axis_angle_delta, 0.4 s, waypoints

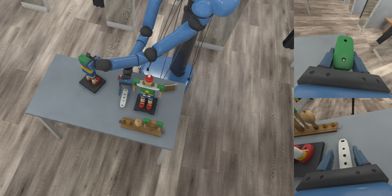R 631 196 56, 55 62 -56, 74 -67 0, 60. L 776 -44 297, 29 -78 -56, -93 -36 1, 54. Base. Camera 1001 926 1637, -28 -35 -89, -84 55 5

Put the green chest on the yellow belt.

right position: 0.0 0.0 0.0
left position: 0.0 0.0 -3.3; rotation: -0.37 -0.81 0.45 0.1; gripper: 4.4
base: 0.0 0.0 0.0
